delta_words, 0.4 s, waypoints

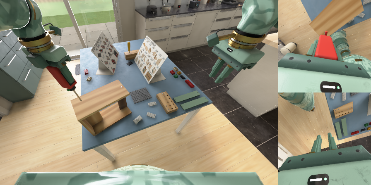R 282 256 289, 1 100 0, -22 0 97, 22. L -280 267 294, 0 100 0, 96 1 -28, 42. Base. Head 0 50. Camera 712, 0 77 64, 100 0 0

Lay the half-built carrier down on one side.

R down 1 near 1 tipaway 0 L up 1 away 1 tipaway 0 close 10 B492508509
